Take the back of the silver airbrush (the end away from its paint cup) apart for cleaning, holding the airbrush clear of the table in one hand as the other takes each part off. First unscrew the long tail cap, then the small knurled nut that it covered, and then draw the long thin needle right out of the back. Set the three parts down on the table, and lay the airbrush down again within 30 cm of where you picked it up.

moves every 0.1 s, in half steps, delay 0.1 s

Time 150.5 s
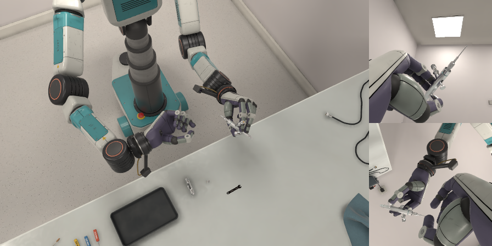C563 R505705352594467493517529594001t517534604i518563604m507536587r492532578l482532570e407724394 L535712352500512401444582510021t515471622i523435622m506434623r492471564l483469556e504763472

R530462532470472470500
R535468527475478477500
R538476519484488486500
R535484512
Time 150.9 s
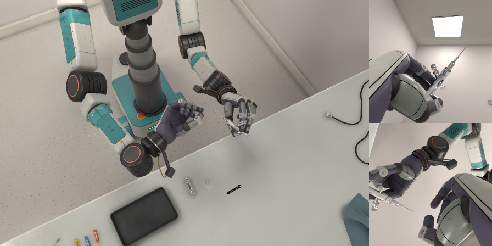C563 R511696360583448523506548587001t517534604i518563604m507536587r492532578l482532570e423716393 L535712352500512401444582510021t515471622i523435622m506434623r492471564l483469556e504763472

R519490506
hold
hold
hold
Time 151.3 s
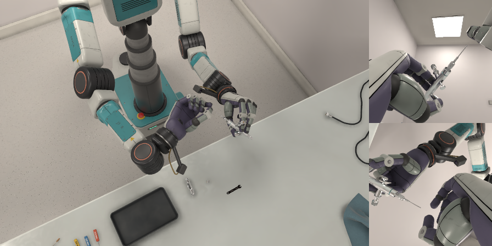C563 R515694361581447525506550586001t517534604i518563604m507536587r492532578l482532570e428713393 L535712352500512401444582510021t515471622i523435622m506434623r492471564l483469556e504763472

R502502498
R506504497
R511506495502498502500
R513506496
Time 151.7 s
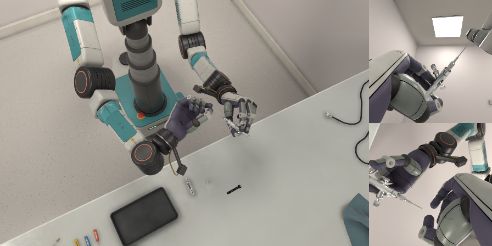C563 R516694361581447525506550586001t517534604i518563604m507536587r492532578l482532570e429712393 L535712352500512401444582510021t515471622i523435622m506434623r492471564l483469556e504763472

R515506494
R513506494
R511504495500500502500
R508504499
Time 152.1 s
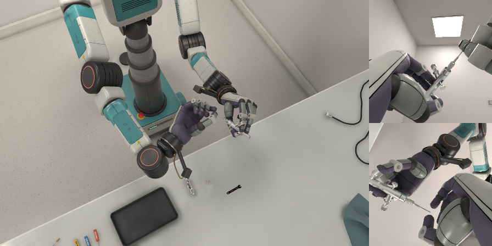C563 R519696359581448526505550587001t517534604i518563604m507536587r492532578l482532570e436707394 L535712351500512401444582510021t515471622i523435622m506434623r492471564l483469556e504763472

hold
hold
hold
R498498500
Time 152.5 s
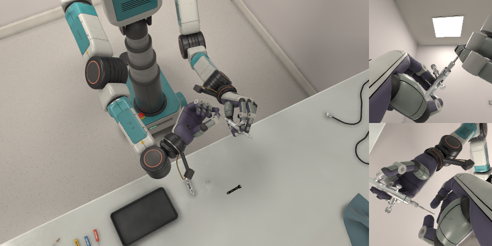C563 R520697359582448526504550587001t517534604i518563604m507536587r492532578l482532570e439703395 L535712352500512401444582510021t515471622i523435622m506434623r492471564l483469556e504763472

hold
hold
L501498504
hold
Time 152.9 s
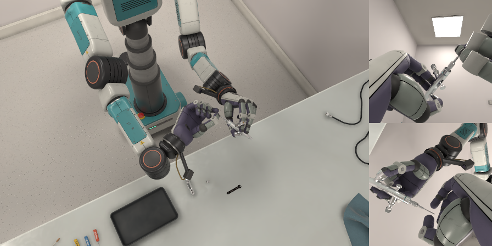C563 R520697358582448525504550587001t517534604i518563604m507536587r492532578l482532570e439703395 L535712351500512401444582510021t515471622i523435622m506434623r492471564l483469556e504763472

Rt500504500i500498500 L500498502
Rt500505500i500497500
Ri500497499
Ri500497499
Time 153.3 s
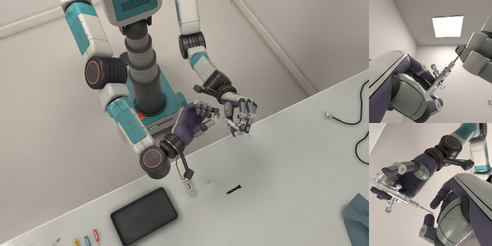C563 R520697359582448526504550587000t517537604i518562605m507536587r492532578l482532570e439703395 L535712352500512401444582510021t515471622i523435622m506434623r492471564l483469556e504763472

Ri500497499 Lt501477491i500509498
Ri500497499
Rt500502499i500497499
Ri500497499
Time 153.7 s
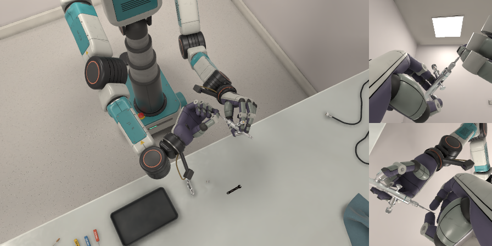C563 R520697359582448526504550587000t517539604i519558603m507536587r492532578l482532570e439703395 L535712352500512401444582510021t514470622i524435622m506434623r492471564l483469556e504763472

Rt500503500
Ri500497499
Lt504477491i498509498m499512496
R500498502t500499499i500499500
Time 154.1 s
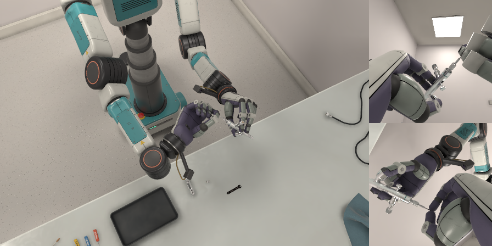C563 R520697359582448526504550587000t517541604i519555603m507536587r492532578l482532570e439703395 L535712351500512401444582510021t514470622i525435622m507434623r492471564l483469556e504763472

Rt501504496i501496498m500499497r500499497l501500498 L500498502
R500500500t502508493i502493495m500498496r500499496l501499496
R502500502t502509493i502492494m500498496r500499496l502499496
Rt501509494i501491494m500498496r500499496l502499496e512484502
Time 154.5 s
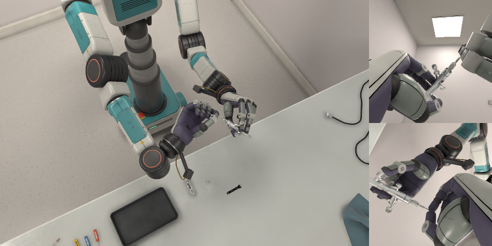C563 R520697359582449526504550587000t518542603i521554602m507535585r492531576l482532568e440702395 L535712352500512401444582510021t514470622i524435623m506434623r492471564l483469556e504763472

R500498500t501507496i500492495m500498496r500499496l501499496e515482506
Rt501508496m500499496r500499496l501499496e514484504
Ri502492495m500499496r500499496l501499496 L500498502
Rt501509495m500499496r500499496l501500497
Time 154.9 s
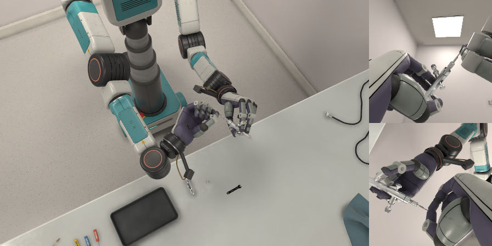C563 R520697359582448526504550587000t518543602i520552602m507533580r492530572l483530563e442700396 L535712352500512401444582510021t515471622i524435623m506434623r492471564l483469556e504763472

Ri502491494m500499496r500499496
Rt502509494m500499496r500499496l500501498
hold
Ri502491493m500500497r500500496l500501498
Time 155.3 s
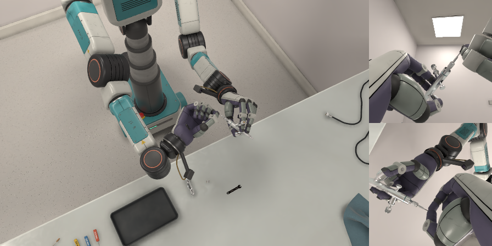C563 R520697359582448526504550587000t517544602i520552602m507532574r492529567l484530559e441701396 L535712352500512401444582510021t515471622i524435623m506434623r492471564l483469556e504763472

R496496501
R494494503m500501498r499500497
R489494505m500501498e469528488
R489492505
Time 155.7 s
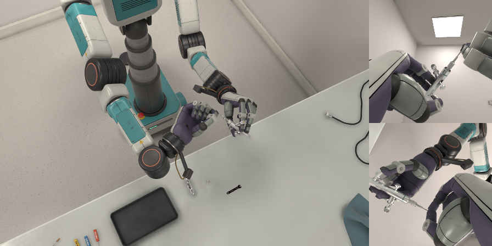C563 R519696359582448526504550587000t518544603i520552602m507532571r492529565l483531557e438704395 L535712352500512401444582510021t515471622i524435623m506434623r492471564l483469556e504763472

R489492507
R489492505
hold
hold
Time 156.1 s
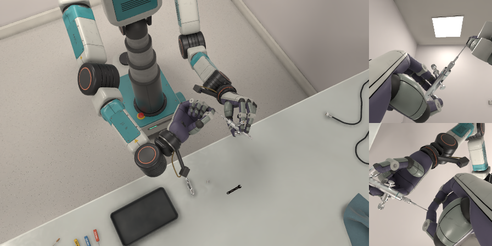C563 R517695360582448526504550587000t518544603i520552602m507533570r492529565l483531557e432709394 L535712352500512401444582510021t515471622i524435623m506434623r492471564l483469556e504763472

hold
R500498502
hold
R494494503
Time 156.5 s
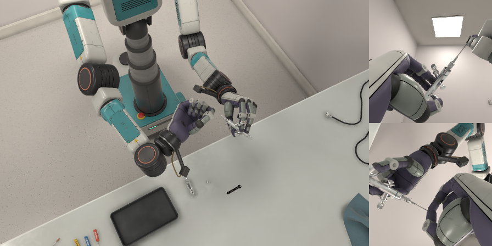C563 R517695360582448526504550587000t518543603i520552602m507533570r492529565l483531557e432709394 L535712352500512401444582510021t515471622i524435623m506434623r492471564l483469556e504763472

R487490506
R478484511 L498498502
R472480513
R466478514 L500500500
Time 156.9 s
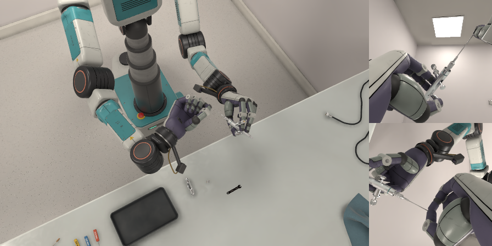C563 R514692362582448526504550587000t518543603i520552602m507533570r492529565l483531557e428712393 L535712352500512401444582510021t515471622i524435623m506434623r492471564l483469556e504763472

R462472515 L500498500
R460470517
R459470519 L498498500
R461474519
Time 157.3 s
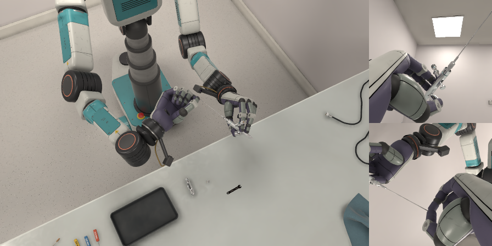C563 R506686365582449525504550587000t518543602i520552602m507533570r492529565l483531557e417717392 L535712352500512401444582510021t515471622i524435623m506434623r492471564l483469556e504763472

R464474518 L500498502
R472480515 L501498504
R478484511
R485488508
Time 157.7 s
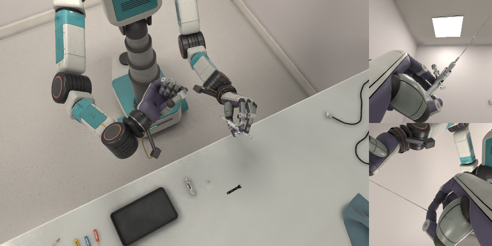C563 R499682368582449525504550587000t517543602i520552602m507533570r492529565l483531557e409719392 L535712352500512401444582510021t515471622i524435623m506434623r492471564l483469556e504763472

R489492505
R496496503t501507496i501493495
Rt501504498i501496497m500500502r500501499l501500502
Rt501502499i500498498m500500505r500501502l501500504
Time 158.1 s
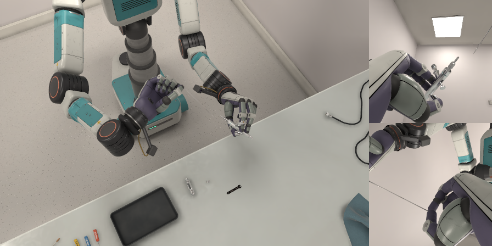C563 R497680369582449525504550587000t517543602i521552602m507533570r492529565l483531557e407720392 L535712352500512401444582510021t515471622i524435623m506434623r492471564l483469556e504763472

Rt501502499m500501506r500501504l500500506
R496498499504500501500i500497498m500501506r500501504l500500506
R483500494517506510500i500497498l500500505 L506496503508500497500
R469502488530514520500m500501503r500500501 L513496506519502494500
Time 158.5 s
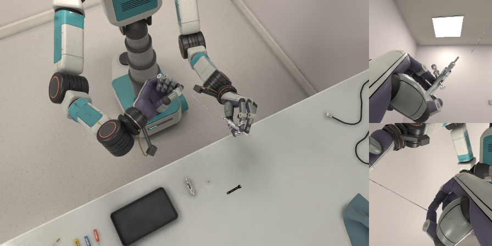C563 R496680369583449524504547588000t517543602i520552602m507533577r492530570l483531562e407720392 L535712352500513401444582511021t515471622i524435623m506434623r492471564l483469556e504763472

R466508480539518523500 L519496508523502493500
R467514474545520524500 L521500511527502493500
R474522464549524526500r499500500 L521504509531502492500
R483526460553524525500 L525508507534502490500t504477491i498511497
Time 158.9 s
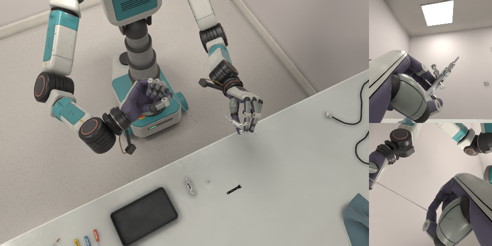C563 R489683362593462496512519598000t517543602i520552602m507534579r492530571l483531564e394723394 L539713353500532405448581527021t515471622i524435623m506434623r492471564l483469556e525759476

R489530458556526523500 L525510507535504490500e599436513
R494534455558528523500l501501501 L526514505538504489500
R498536451560530522500 L526516503540502489500
R500538450562532518500 L522518501542504489500
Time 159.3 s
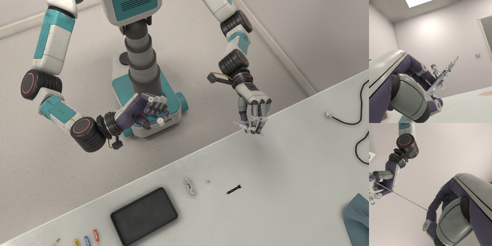C563 R488692351593489465532480593000t517543602i520552602m507534579r491530572l482531564e383724397 L545717355502556418456574550021t515471622i523435622m506434623r492471564l483469556e546747479

R502540450564536516500 L518520500542504489500
R507542448565538514500 L520522501542504487500
R510542449563540510500r500500499 L518524500542504487500
R514544449561540510500 L516526498542502489500
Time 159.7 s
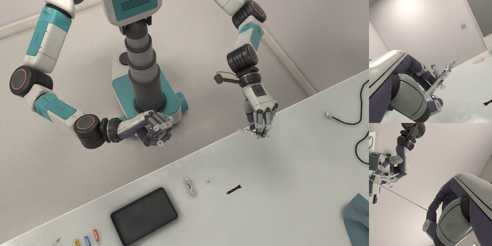C563 R488702338580523444558446561000t517543602i520552602m507534579r491530572l482531564e376721398 L550723355507579440463558572021t515471622i523435622m506434623r492471564l483469556e556733477

R514540453554538507500 L512524498537502491500
R511534459546534504500 L508520497531502492500
R512532465544532504500 L508520499529502492500
R515532464542534501500 L508522499527502491500
